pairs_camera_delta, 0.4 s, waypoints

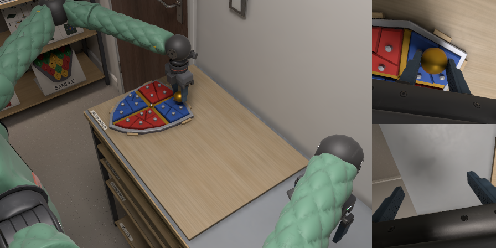R 295 212 939, 1 71 70, -59 -56 58, 110. L -23 -108 1545, 2 71 70, 61 55 -57, 43. Base. Camera 1084, -1 -71 -70

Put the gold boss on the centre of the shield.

R: position x=+0 y=+0 z=+0 rotation rx=+0.0 ry=-0.1 rz=+0.2 | L: position x=-45 y=+2 z=-1 rotation rx=-0.6 ry=-26.4 rz=-25.7 grip=-10 | base forward=+0 left=+0 turn_left=+0.0
